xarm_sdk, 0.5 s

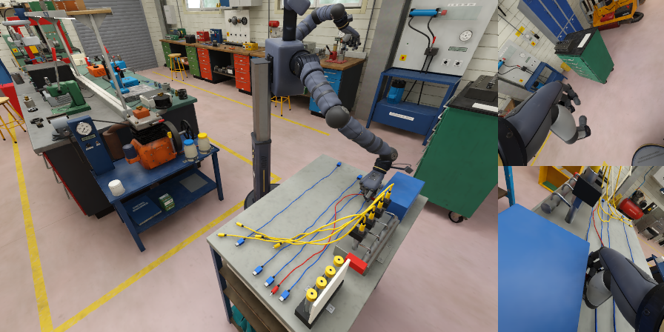R 254 -673 25, 4 -9 -100, -91 -41 0, 0, tips 15 40 104, 18 61 107, 6 31 84, -10 43 56, -22 41 51. L 409 -20 546, 0 0 -100, -100 0 0, 13, tips 17 -27 106, 17 -67 107, 6 -43 74, -10 -40 66, -21 -39 60. Base. Camera -420 -1332 807, 13 80 -59, 98 -19 -4
right.set_servo_cartesian([254.5, -672.9, 25.1, 179.8, -5.4, -65.7])
right.set_gripper_position(0)
right.move_thumb(15.5, 40.0, 103.8)
right.move_index(18.4, 60.9, 107.4)
right.move_middle(5.7, 31.5, 84.4)
right.move_ring(-10.3, 43.0, 56.1)
right.move_little(-21.9, 41.4, 50.8)
left.set_servo_cartesian([409.4, -19.9, 546.1, -180.0, -0.1, -89.9])
left.set_gripper_position(116)
left.move_thumb(17.4, -27.0, 106.3)
left.move_index(17.4, -66.9, 107.3)
left.move_middle(6.1, -43.3, 74.4)
left.move_ring(-9.9, -40.1, 66.2)
left.move_little(-20.9, -39.0, 59.9)
base.move(0.0, 0.0, 0.0)

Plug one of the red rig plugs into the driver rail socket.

right.set_servo_cartesian([264.9, -684.2, 26.3, 179.9, -5.8, -65.5])
right.move_thumb(22.6, 65.9, 81.8)
right.move_index(25.4, 29.2, 81.9)
right.move_middle(5.8, 34.9, 91.7)
right.move_ring(-10.7, 42.5, 55.7)
right.move_little(-21.5, 41.4, 50.7)
left.set_servo_cartesian([407.5, -16.7, 546.6, -179.9, -0.2, -89.9])
left.set_gripper_position(117)
left.move_thumb(17.4, -26.8, 106.4)
left.move_index(17.3, -67.0, 107.3)
left.move_middle(6.0, -43.4, 74.5)
left.move_ring(-10.0, -40.1, 66.2)
left.move_little(-21.4, -39.0, 60.3)
